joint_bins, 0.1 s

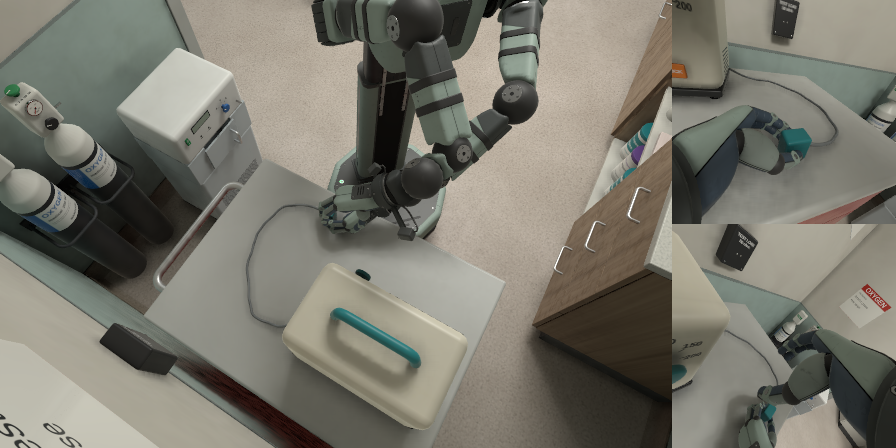R joints 131 -15 2 81 72 -51 69, 507 -317 1131, 4 -28 -96, -39 -89 24, 52, tips 13 7 105, 20 71 105, 5 72 105, -8 34 56. L joints 79 -15 59 61 -6 -10 -20, 397 -320 949, -56 -66 -51, -76 64 1, 21, tips 13 -24 104, 20 -57 105, 5 -57 105, -9 -34 53. Torso joints 805. Camera 850 -389 1910, -40 7 -91, 24 97 -3

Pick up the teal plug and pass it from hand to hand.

127 128 130 129 128 130 132 164 128 128 128 128 128 128 128 128 128 128 128 128 131 130 132 130 129 129 129 17 128 128 128 127 130 128 128 129 128 128 128 127 128
